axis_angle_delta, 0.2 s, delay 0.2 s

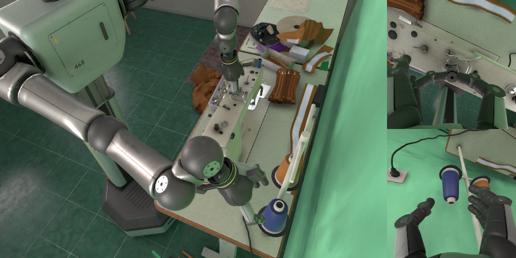R 777 -62 449, 39 31 -86, -63 78 0, 68, tips 0 -44 145, 23 41 147, 0 42 146, -23 42 147. L 446 353 281, 13 14 -98, 55 -83 -5, 15, tips 0 18 128, 23 -83 143, 0 -14 130, -23 -82 143. Camera 868 -327 1084, -43 42 -80, 77 63 -8

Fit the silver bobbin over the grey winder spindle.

right position: 0.0 0.0 0.0; thumb: 0.0 0.0 0.0; middle: 0.0 0.0 0.0; ring: 0.0 0.1 0.0
left position: 0.0 0.1 0.1; gripper: 1.8; thumb: 0.0 0.1 0.0; index: 0.0 -0.2 -0.1; middle: 0.0 -0.2 0.1; ring: 0.0 -0.3 -0.1
